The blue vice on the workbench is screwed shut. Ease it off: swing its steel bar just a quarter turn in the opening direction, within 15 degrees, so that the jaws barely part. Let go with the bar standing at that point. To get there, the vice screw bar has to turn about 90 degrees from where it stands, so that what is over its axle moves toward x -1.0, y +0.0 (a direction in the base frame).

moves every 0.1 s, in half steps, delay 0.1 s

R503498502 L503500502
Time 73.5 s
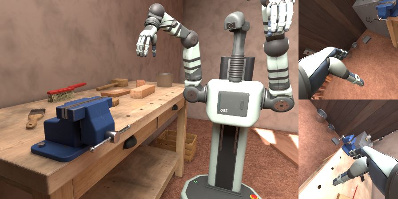C512 R499495449500600500459500409080t513490603i518589604m503590605r489590602e551475513 L586479393500600500540500591081t513510603i518411604m503410605r489410602e630484458

R502506487499498504500t500503501i500497501m500496500r500496500
R501516463498492509500t500507501i500493501m500493500r500493500
R499528439498488516500t500510501i500490501m500490500r500490500
R495536424497486520500t500511500i500489500m500489500r500490500
R496540416496484522500t500511500i500490500m500489500r500489500
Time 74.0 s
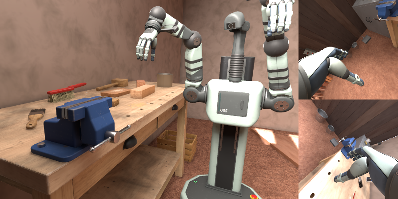C512 R498499439491600498466495406070t513498605i518580606m503581605r490581602e553476507 L586479393500600501540500591081t513510603i518411604m503411605r489410602e630484458

R494542415495482524500t500504500i500499500m500499500r500494500
R494544415495480526500t501517500i500491500m500494500r500494500 L503498502
R493542417495478526500t500503500i500498500m500498500r500499500
R493542420495478526500i500497500m500495500r500498500
R492540424495480529500
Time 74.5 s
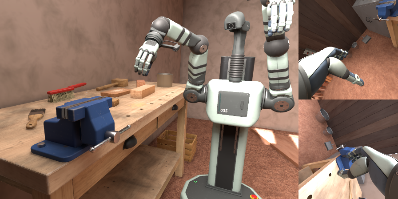C512 R495511415470595491486486402047t513511605i518571606m503573605r490572602e557482490 L586479393500600501540500591081t513510603i518411604m503411605r489410602e630484458

R492536431495480529500
R493534437494478528500i500499500
R491532443494478528500
R490532447494478528500
R491528453495478526500
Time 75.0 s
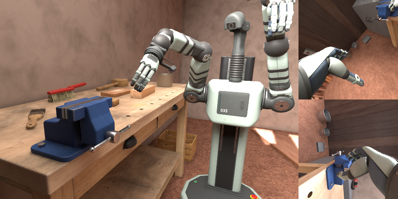C512 R492521396448583478511481402050t513508605i518570606m503571605r490572602e559491478 L586479393500600501540500591081t513510603i518411604m503411605r489410602e630484458

R490526460497480528500
R490524467495480529500
R491522473494478528500e489518484
R493514482495484519500
R498504493498494509500
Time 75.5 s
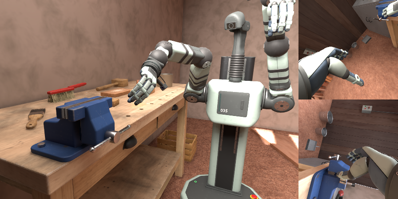C512 R488528385435567463535483408050t513508605i518570606m503571605r490572602e557497472 L586479393500600501540500591081t513510603i518411604m503411605r489410602e630484458

hold
R503498502
hold
R495512496
R486534489
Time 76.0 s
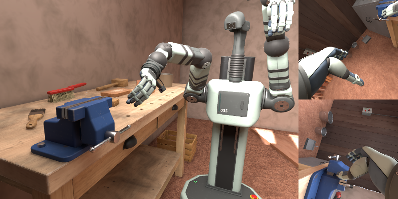C512 R488528384434565462536483408050t513508605i518570606m503571605r490572602e557498471 L586479393500600501540500591081t513510603i518411604m503410605r489410602e630484458

R481548488
R480544493
R486538499
R495532504
R500530510
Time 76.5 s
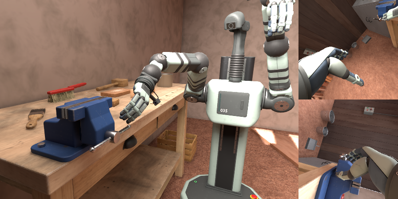C512 R483539382434565462536484408050t513508605i518570606m503571605r490572602e553503468 L586479393500600501540499591081t513510603i518411604m503411605r489410602e630484458

R505530514
R506540512e501502498
R504546508e492500501
R500548503i501496500e486506499
R497546498e480510497
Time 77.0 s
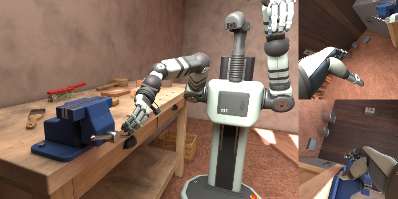C512 R484548384434565461537483409052t513508605i517574605m503571605r490572602e554503468 L586479393500600501540500591081t513510603i518411604m503411605r489410602e630484458

R493544490i501494500e471514495
R489542484i501493500e472522491
R487540480
R486534472i500497500
R487528470i500502500
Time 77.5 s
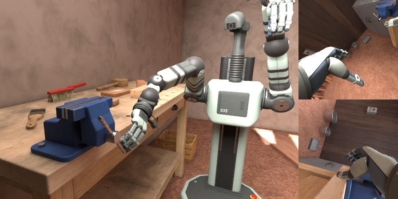C512 R481560379434565462536483408048t513508605i518568605m502570605r490572602e548507466 L586479393500600501540500591081t513510603i518411604m503410605r489410602e630484458

R489522469
R490514470m501502500
R491508476
R494502485
hold
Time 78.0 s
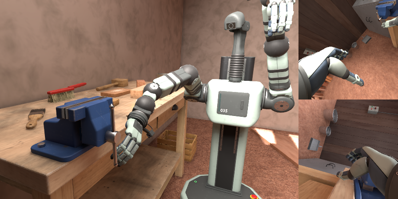C512 R478565372434565462536483408050t513508605i518570605m503571605r490570602e541516463 L586479393500600501540500591081t513510603i518411604m503411605r489410602e630484458

R503496500
hold
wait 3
R503496502
R505496504r499502500
R503496502
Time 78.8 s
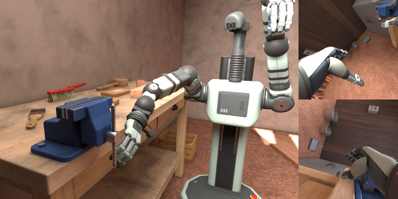C512 R478565371434565462536483408050t513508605i518570605m504571605r490570602e541517463 L586479393500600501540500591081t513510603i518411604m503410605r489410602e630484458

Rr500501500
R502498501
R506498502
R515496506
R527490511r500499500
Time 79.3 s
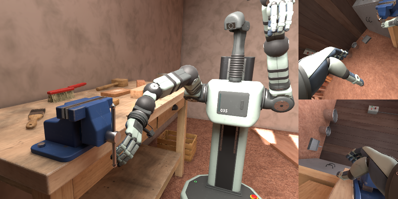C512 R479565371434565462536483408050t513508605i518570605m504571605r489572602e541516463 L586479393500600501540500591081t513510603i518411604m503410605r489410602e630484458

R539484505r500499500
R546480495t500498500i500503500m500502500r500502500
R552480487t500494500i500506500m500505500r500506500
R558478484t500491500i500509500m500509500r500509500e532486501
R562474482t500489500i500511500m500511500r500511500e525480507
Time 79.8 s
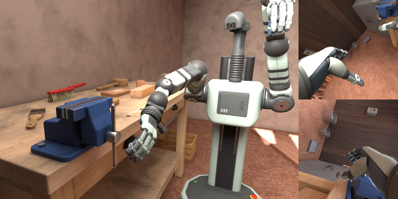C512 R490560370434565462536483408057t513505605i518574605m503574605r489575602e550511463 L586479393500600501540500591081t513510603i518411604m503410605r489410602e630484458

R567472478t500489499i499510500m500511500r500511500e521480509
R571470476t500490498i499507499m500510500e520482507
R570474478i500506499r500506500e518488506
R542484487t500496499r500504500
hold
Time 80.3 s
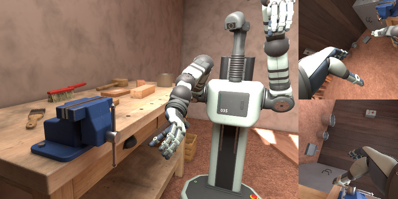C512 R508554364434565462537484408080t512491603i517586605m503589605r489588602e558505466 L586479393500600501540500591081t513510603i518411604m503411605r489410602e630484458

hold
hold
hold
hold
hold
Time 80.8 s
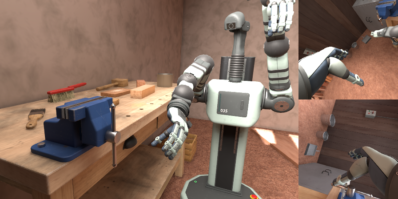C512 R508554364434565462536484408080t513489603i518588605m503589605r489590602e558505466 L586479393500600501540500591081t513510603i518411604m503411605r489410602e629484458

hold
hold
hold
hold
hold
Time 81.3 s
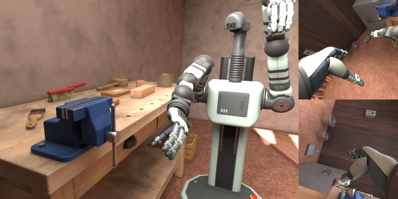C512 R508554364434565462536484408080t513489603i518588605m503589605r489590602e558505466 L586479393500600501540500591081t513510603i518411604m503411605r489410602e630484458

hold
hold
R500498503
done
